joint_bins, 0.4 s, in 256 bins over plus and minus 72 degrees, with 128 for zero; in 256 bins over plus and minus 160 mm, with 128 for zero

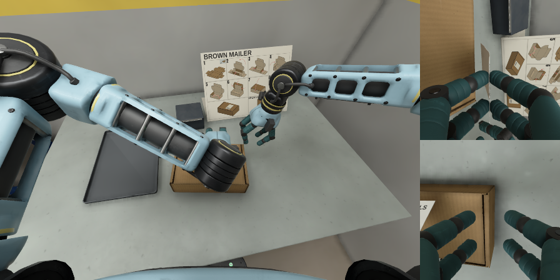R joints 112 43 -119 103 -71 66 -37, 474 -145 1004, 0 17 -99, -1 -99 -17, 30, tips 18 -23 131, 19 23 131, -19 23 131, -19 -23 131. L joints 107 10 -108 125 -128 90 120, 425 -18 1045, 74 0 -68, 68 1 74, 0, tips 19 6 131, 19 -8 130, -19 -7 131, -19 7 130. Torso joints 742. Base. Head 0 52. Camera 128 -2 1435, 61 0 -79, 0 -100 0

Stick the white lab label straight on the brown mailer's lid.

128 128 128 128 128 128 128 67 128 128 128 128 128 128 128 128 128 128 128 128 122 122 120 128 118 131 137 0 128 128 128 128 128 128 128 128 128 128 128 128 128 128 128 128 128 128
